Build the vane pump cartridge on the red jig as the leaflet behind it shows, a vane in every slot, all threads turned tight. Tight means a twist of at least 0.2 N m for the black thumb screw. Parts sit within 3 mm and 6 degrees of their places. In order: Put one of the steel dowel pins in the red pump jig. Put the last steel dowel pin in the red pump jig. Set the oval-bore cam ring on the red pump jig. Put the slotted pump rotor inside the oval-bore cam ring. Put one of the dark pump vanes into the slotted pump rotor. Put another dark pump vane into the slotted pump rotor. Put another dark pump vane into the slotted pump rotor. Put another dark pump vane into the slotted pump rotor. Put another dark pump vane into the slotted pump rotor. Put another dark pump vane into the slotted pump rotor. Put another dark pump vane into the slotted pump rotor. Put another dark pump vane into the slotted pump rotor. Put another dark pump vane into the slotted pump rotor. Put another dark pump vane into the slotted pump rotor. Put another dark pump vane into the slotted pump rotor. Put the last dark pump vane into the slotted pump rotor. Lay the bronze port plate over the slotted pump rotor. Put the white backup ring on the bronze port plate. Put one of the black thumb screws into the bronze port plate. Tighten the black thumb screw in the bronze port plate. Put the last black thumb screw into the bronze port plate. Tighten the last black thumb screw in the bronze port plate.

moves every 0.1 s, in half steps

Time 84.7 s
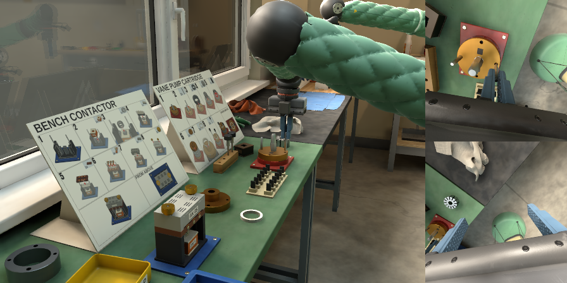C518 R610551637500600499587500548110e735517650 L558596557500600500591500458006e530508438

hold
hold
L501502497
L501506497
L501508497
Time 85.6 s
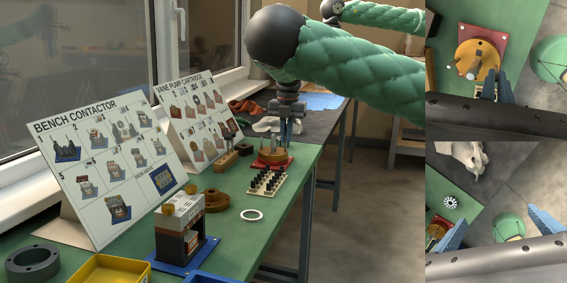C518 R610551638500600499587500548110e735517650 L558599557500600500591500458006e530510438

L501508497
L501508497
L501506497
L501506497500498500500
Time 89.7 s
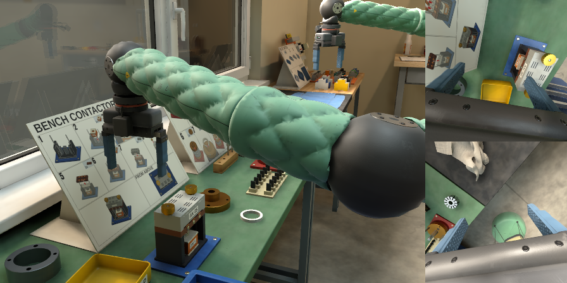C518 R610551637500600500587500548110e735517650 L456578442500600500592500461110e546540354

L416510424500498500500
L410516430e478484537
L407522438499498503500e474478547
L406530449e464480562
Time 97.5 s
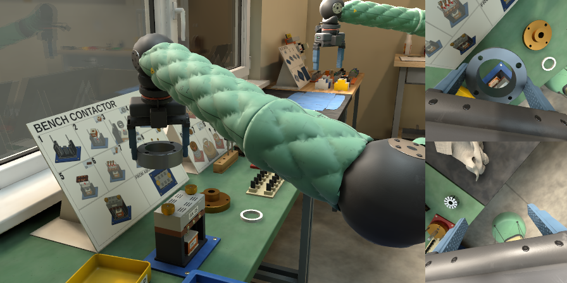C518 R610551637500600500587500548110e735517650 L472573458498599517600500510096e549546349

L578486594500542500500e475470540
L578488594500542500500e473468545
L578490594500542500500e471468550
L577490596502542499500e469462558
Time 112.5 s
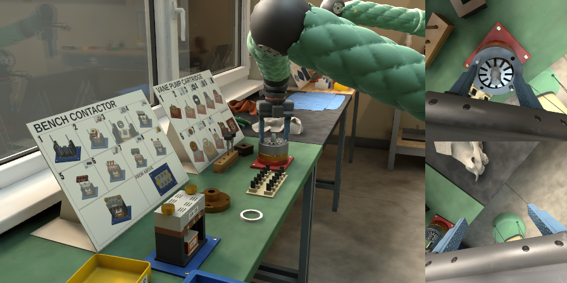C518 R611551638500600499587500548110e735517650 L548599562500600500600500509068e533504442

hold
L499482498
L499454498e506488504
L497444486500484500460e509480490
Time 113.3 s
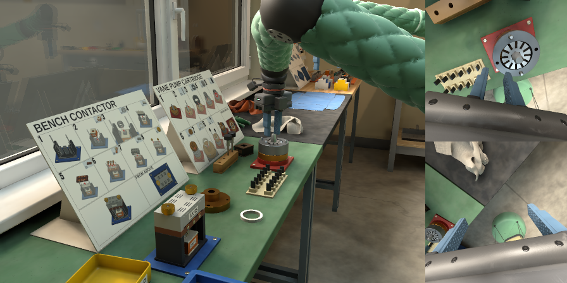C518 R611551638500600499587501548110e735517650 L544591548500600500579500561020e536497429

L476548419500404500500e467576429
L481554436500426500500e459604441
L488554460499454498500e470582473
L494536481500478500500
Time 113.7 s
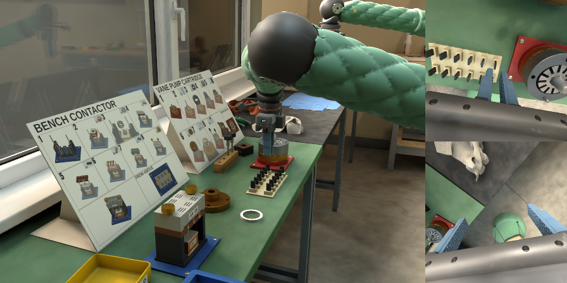C518 R610551637500600500588500548110e735517650 L540603536501600500543500590014e529513415

L502514495
hold
L502496499500500500500
hold
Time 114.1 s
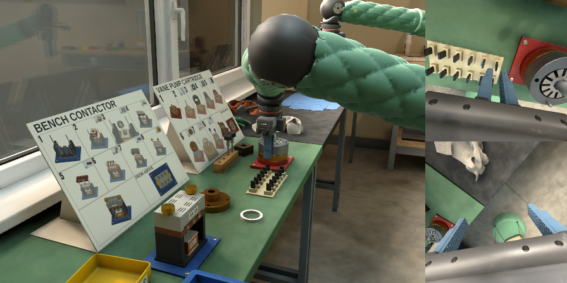C518 R610551638500600499587500548110e735517650 L541604536500600500541500591014e529514414

L500506500
L500520500
L500526500
L502526499
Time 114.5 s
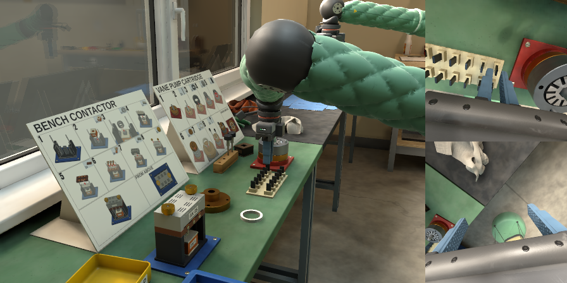C518 R610552637500600499587500548110e735517650 L540609536500600500542500591014e528516415

L502518499
hold
hold
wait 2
L502498499500500500486
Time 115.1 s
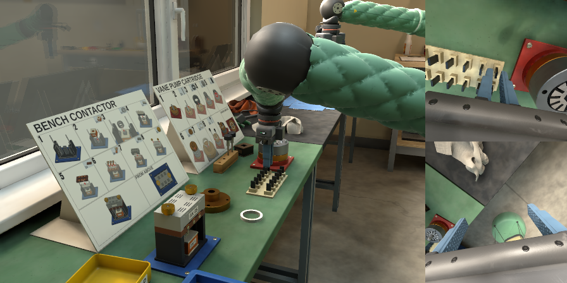C518 R610551637500600499587500548110e735517650 L540611536500600500542500591014e528517416

hold
hold
hold
L502490499
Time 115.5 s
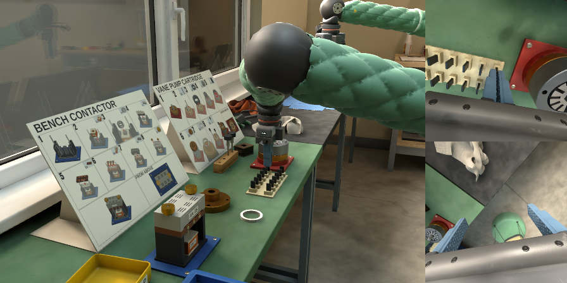C518 R610551637500600499587500548110e735517650 L540611536500600500542500591003e528517416

L502460499e504488509
L503428503500506500500e509474505
L508402520500526500500e509468518
L513388538500548500500e508468538
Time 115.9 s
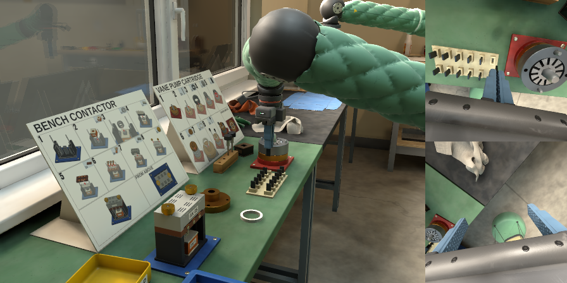C518 R610551637500600500588500548110e735517650 L541594540500600500554500584003e530512416

L518398557500572500500e505474562
L521410574500590500500e503480578
L524438583500600500500e498496591
L526468582500602500500e495510595
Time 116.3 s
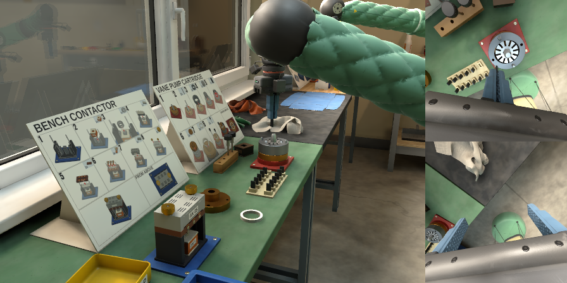C518 R610552638500600499587500548110e735517650 L546578556500600500595500531003e531506429

L523518573500590500500e490528588
L519556559503576501500e488540578
L511568534503546501500
L504556511500518500500
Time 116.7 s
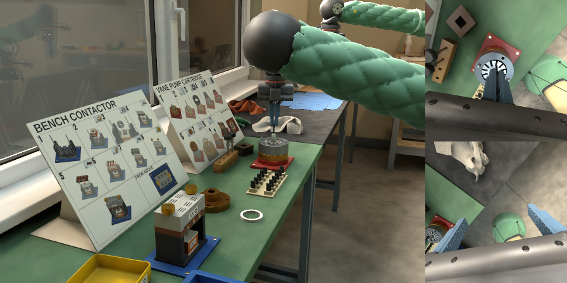C518 R610552638500600499587500548110e735517650 L549589567500600500599500485003e529512443

L502532499
hold
hold
hold
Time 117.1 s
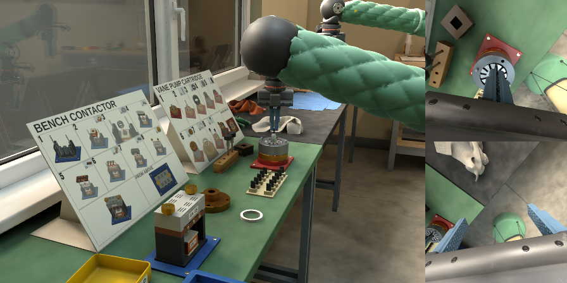C518 R611551638500600499588500548110e735517650 L549591567500600499599500484003e528514444

hold
L499502498
L499504498
L501506497
L501506497
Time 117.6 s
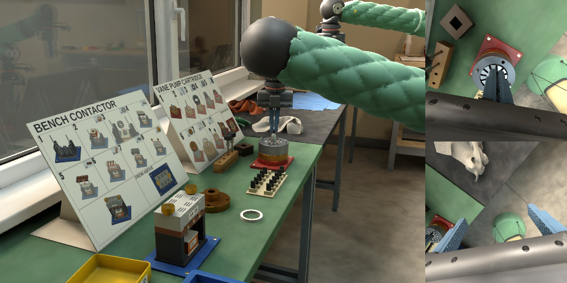C518 R610552638500600499587500548110e735517650 L549593567500600499599500484003e528515445

L501508497
L499508498
L499508498
L501506497
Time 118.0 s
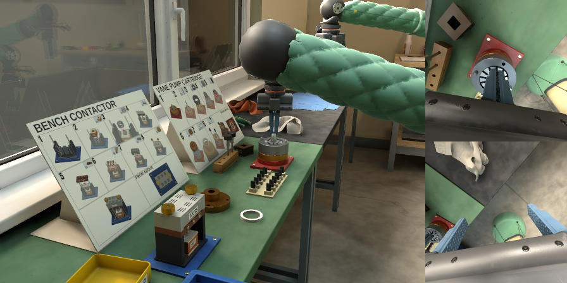C518 R610551638500600499587500548110e735517650 L549595567500600499599500484003e528516445

L501508497
L501508497
L501508497
L501508497
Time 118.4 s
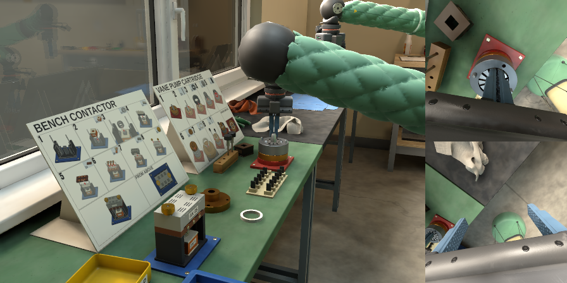C518 R610551638500600499587500548110e735517650 L549597567500600499599500484003e527518445

L501508497e499508513
L501508497e499504509
hold
hold
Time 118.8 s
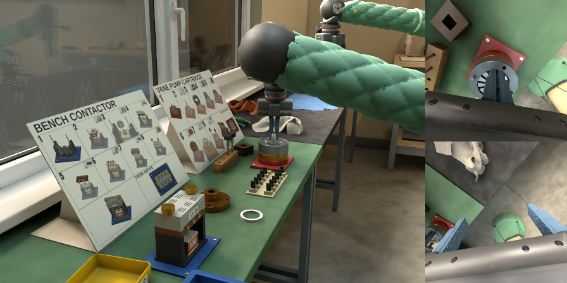C518 R610551638500600499587500548110e735517650 L549599567500600499599500484003e528517445

hold
L499498498502500499511
hold
L501498497
hold
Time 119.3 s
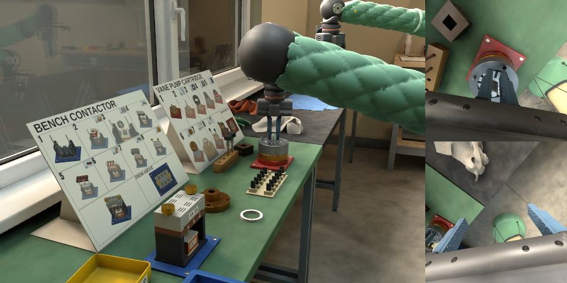C518 R610551638500600499587500548110e735517650 L549599567500600500599500484014e527518445

hold
hold
L500478496500498500500
L501444493500494500500
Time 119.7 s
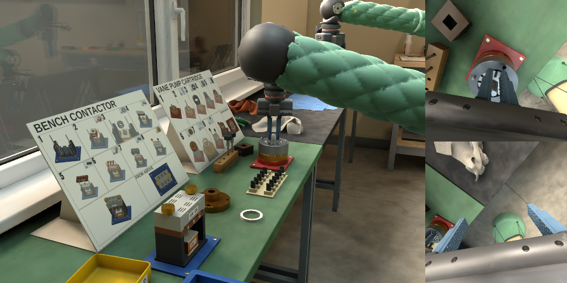C518 R610552638500600499587500548110e735517650 L549598567500600500599500484014e528517445

L501426476500476500500e509472484
L503434449500450500500e510466460
L505464425500426500500e505478442
L501506411500408500500e501494431
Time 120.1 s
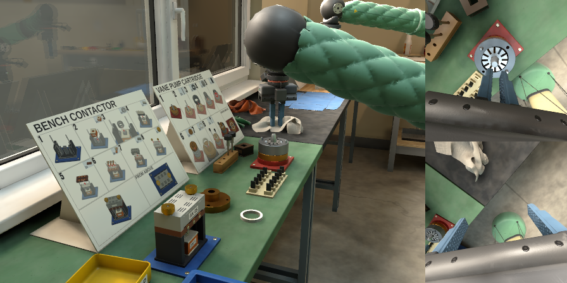C518 R611551638500600499587501548110e735517650 L550586558500600500598500519014e530510434

L501544405500402500500e498508430
L501566405500402500500e497520432
L503570417499414498500e496526446
L504572429499426498500e494528459
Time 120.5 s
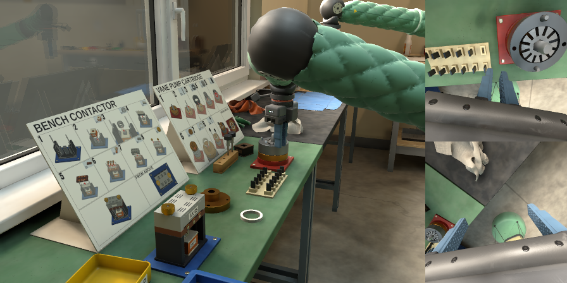C518 R610552638500600499588500548110e735517650 L550599538500600500562500579014e529512417

L503564454500448500500
L502552478500476500500
L501532493498494501500
hold
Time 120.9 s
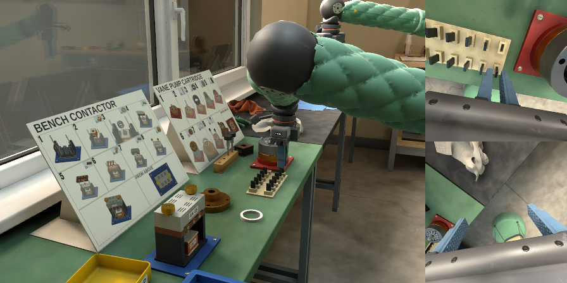C518 R610551637500600499588500548110e735517650 L550610532500600500541500591014e528517413

L502498499500500500500
hold
hold
L502498499500500500486
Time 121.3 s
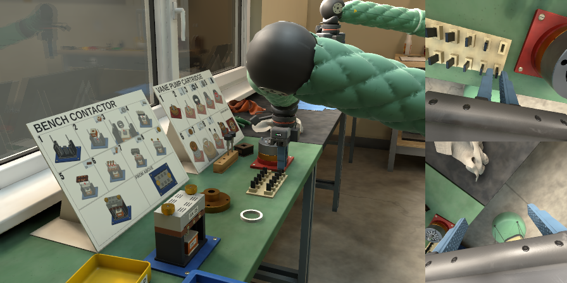C518 R610551637500600500587500548110e735517650 L550611532500600500541500591014e528517413

hold
hold
hold
L500478500500502500500
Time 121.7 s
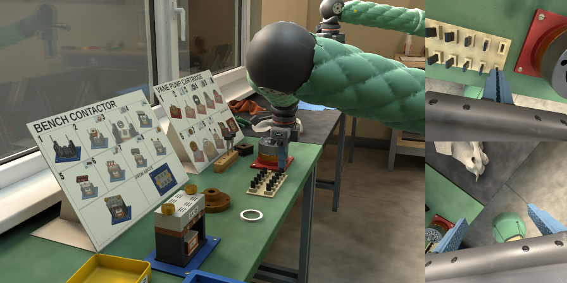C518 R610551638500600499587500548110e735517650 L550611532500600500541500591003e528517413

L501446502500504500500e505482502
L503416512501520502500e509470507
L505394528501546502500e509468522
L506396547500572500500e504474543
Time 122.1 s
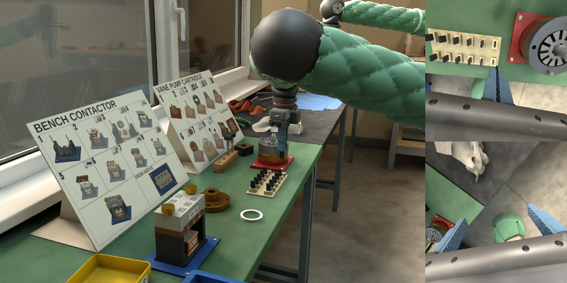C518 R610551637500600500588500548110e735517650 L551594535500600500557500582003e530511413

L505410561499592498500e500482560
L505428567500602500500e498492570
L504448565500602500500e494502571
L504466565500604500500e493508574
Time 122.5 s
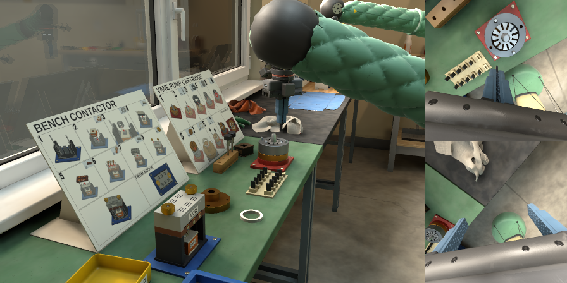C518 R610552638500600499587500548110e735517650 L551579549500600500597500524003e531508425

L505482567500606500500e491520579
L505514562503600501500e487536576
L503548557503592501500e486546572
L501566540500568500500e486546557
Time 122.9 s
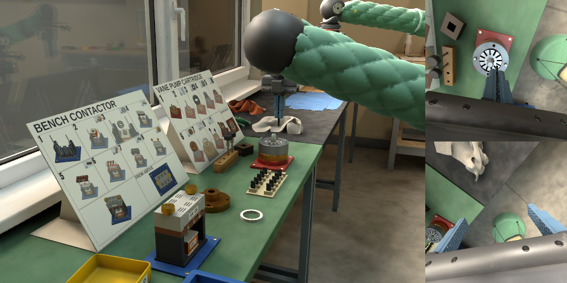C518 R610551638500600499587500548110e735517650 L552582563500600500587500451003e529513439

L502564521500536500500e488542539
L501542504503512501500e491532521
L501516497503504501500e496516510
hold
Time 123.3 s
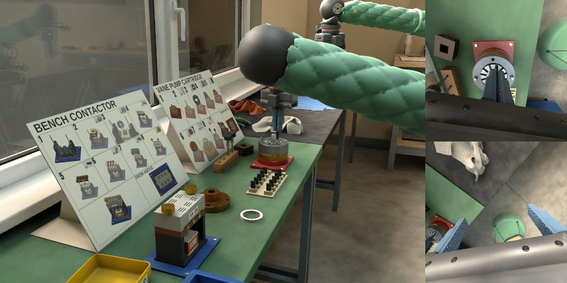C518 R610552638500600499587500548110e735517650 L552592566500600500577500436003e527518443

hold
hold
L499500498
L500500496500498500500
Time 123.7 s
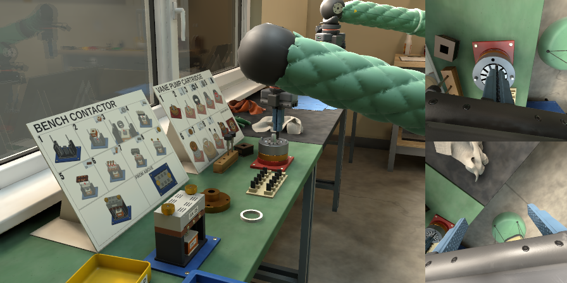C518 R610552638500600499587500548110e735517650 L552592566500600500577500436003e527518443

L500502496
L501506497
L501508497
L499508498
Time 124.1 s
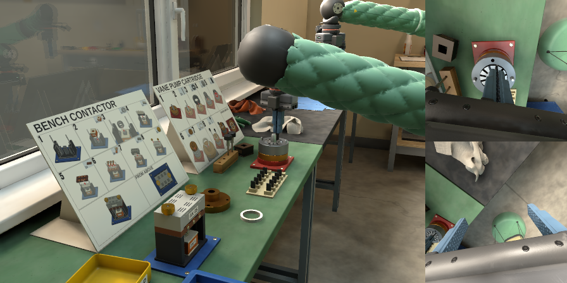C518 R610551638500600499587500548110e735517650 L552593566500600500578500437003e527519443

L499510498
L501508497
L501508497
L501508497
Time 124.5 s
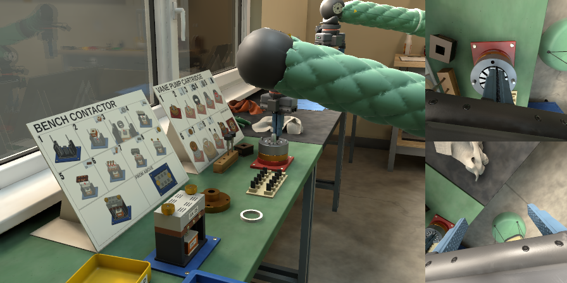C518 R610552638500600499587500548110e735517650 L552596566500600500578500437003e526520443

L501508497
L501508497
L501508497
L501508497
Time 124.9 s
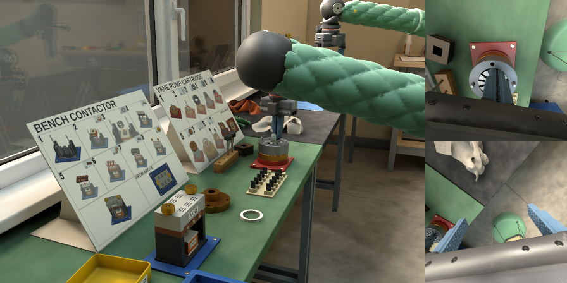C518 R610551638500600499587500548110e735517650 L552598566500600500578500437003e526521444

L501506497
hold
hold
L499498498500500500511
hold
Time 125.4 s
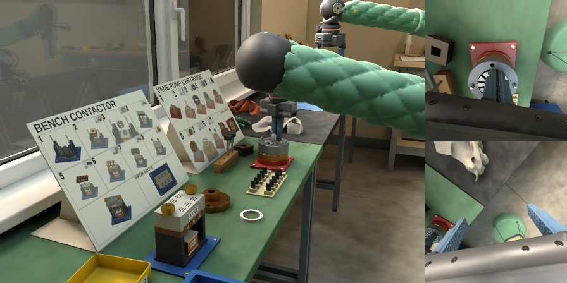C518 R610551638500600499587500548110e735517650 L552599566500600500578500437003e526522444

hold
L501498497
L501492497
L500462494500496500500e505484502
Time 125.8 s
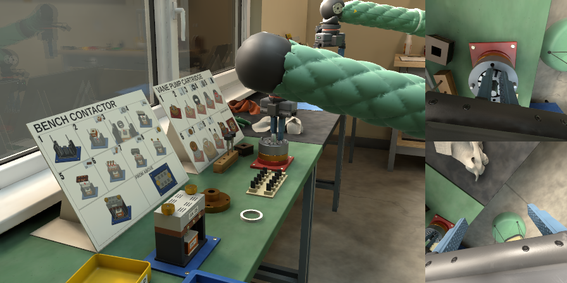C518 R610552638500600499587500548110e735517650 L552598566500600500578500437014e526522444

L497430486500484500500
L489422466500454500500
L480438445500426500500e507474452
L473468433500408500500e506480444
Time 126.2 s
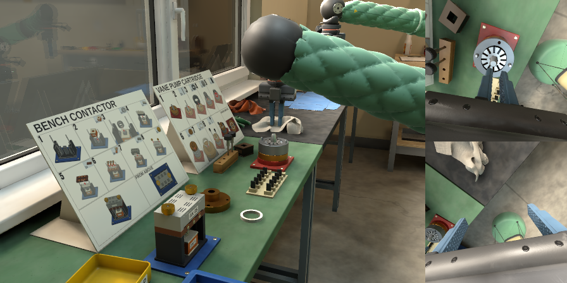C518 R611551638500600499587501548110e735517650 L549584558500600500597500474014e528514435

L472502429500400500500e503492443
L472526429500398500500e499504444
L474538429500398500500e499512444
L474548431500398500500e498518447
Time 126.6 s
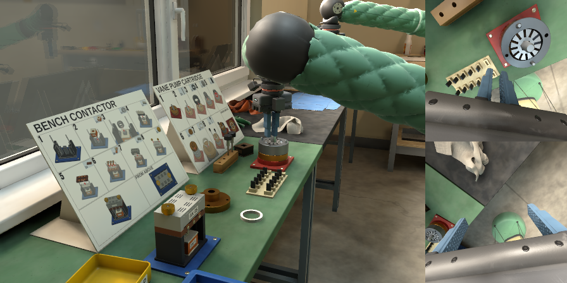C518 R610552638500600499587500548110e735517650 L543591542500600500587500549014e529513420

L473558433500402500500e497522449
L477568436500410500500e495530461
L482570449500428500500e493532473
L491558471500460500500e492528497
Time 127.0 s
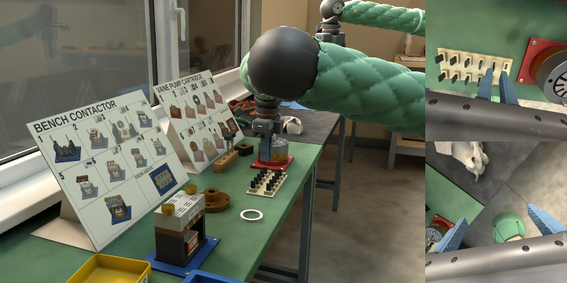C518 R610551637500600500588500548110e735517650 L538606530500600500544500590014e528518408

L498544490500484500500e492520512
L502522499e494510517
hold
hold
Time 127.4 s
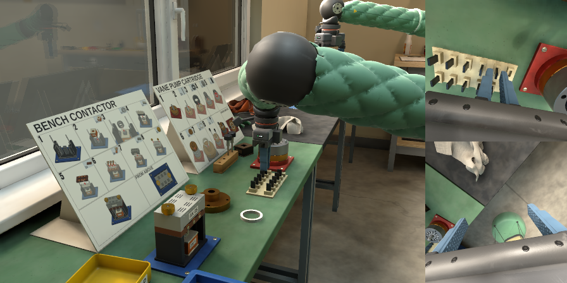C518 R610551637500600499587500548110e735517650 L537611530500600500541500591014e528521408

hold
hold
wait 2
L503498501
hold
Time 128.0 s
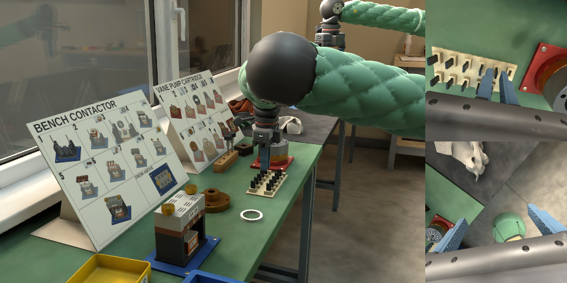C518 R610551637500600499587500548110e735517650 L538611530500600500541500591014e528520408

hold
hold
L502496499500500500486
hold
hold
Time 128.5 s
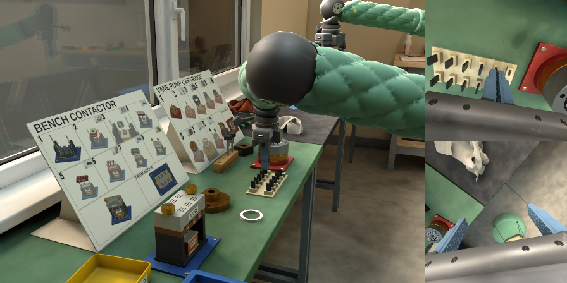C518 R610551637500600499587500548110e735517650 L538611530500600500541500591003e528520409

hold
L502478499
L503446501500498500500
L507414512500490500500e508468514
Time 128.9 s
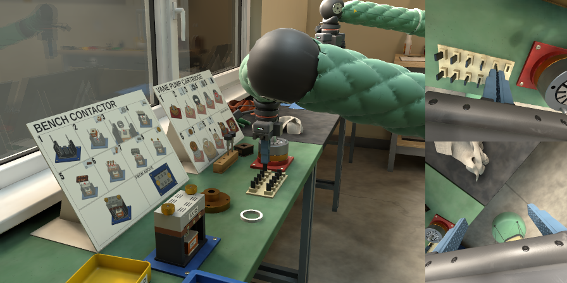C518 R610551637500600500587500548110e735517650 L538603531500600500540500592003e528519408

L516392530500478500500e512450530
L526392550500466500500e513444555
L536400568500454500500e515438576
L543422586500444500500e516440599
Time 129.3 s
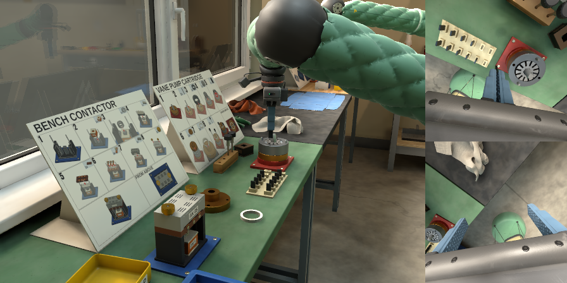C518 R610551637500600500588500548110e735517650 L544581543500600500511500599003e532506416

L549450595500436500500e517448614
L547490591500438500500e514466615
L539538575500448500500e507490603
L527568552502462499500e498512582
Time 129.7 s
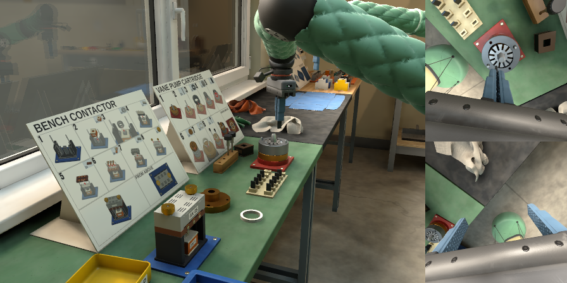C518 R610552638500600499587500548110e735517650 L553583562500600499469501595003e536497438

L511566522503482501500
L503546503
L500518496
hold
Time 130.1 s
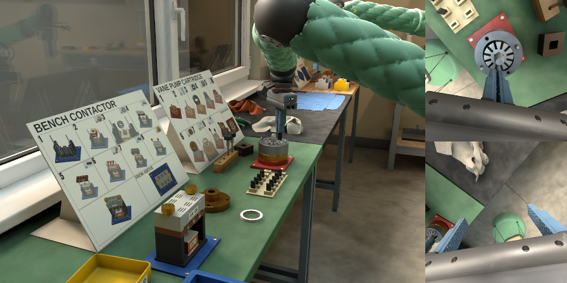C518 R610551637500600499587500548110e735517650 L554592564500600500464500593003e535500443

hold
hold
hold
hold
L499498496
